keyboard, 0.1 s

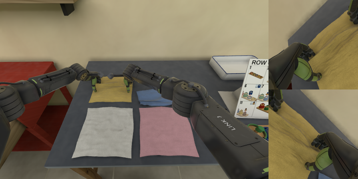R -42 560 565, 0 100 1, -13 -1 99, 59, tips 15 7 124, 21 80 125, 4 83 125, -13 82 121, -28 85 109. L -239 559 570, 1 100 1, -10 1 -100, 62, tips 15 -7 124, 21 -82 126, 4 -86 125, -13 -81 122, -28 -83 109. Base. Head 0 46. Camera 574, 0 72 69, 100 0 0

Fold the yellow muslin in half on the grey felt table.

R> x17 L> x7 middle 0 -4 0
